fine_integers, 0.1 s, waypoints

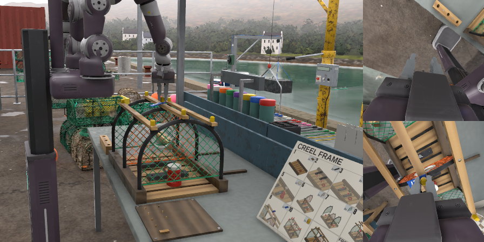R 352 -126 353, 8 23 -97, 95 -32 0, 17. L 37 470 469, 0 1 -100, 25 -97 0, 40. Base. Camera -241 -1592 591, 41 88 -21, 91 -42 2
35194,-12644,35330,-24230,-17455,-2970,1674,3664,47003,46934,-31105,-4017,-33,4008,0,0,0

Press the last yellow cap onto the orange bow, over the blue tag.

35107,-12698,35015,-24195,-17399,-2816,0,3636,47008,46931,-31091,-4015,-43,4008,26,-5,0
